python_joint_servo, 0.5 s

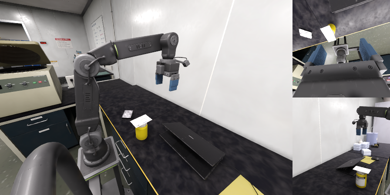R joints 3 6 75 0 99 -3, 367 -69 413, 0 0 -100, 0 -100 0, 94. Camera 65 -420 567, 44 78 -44, 87 -49 0
arm.servo_j([0.056, 0.097, 1.310, 0.000, 1.735, -0.056])
arm.gripper.move(0.094)

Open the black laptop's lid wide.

arm.servo_j([0.086, 0.053, 1.461, -0.009, 1.586, -0.087])
arm.gripper.move(0.051)
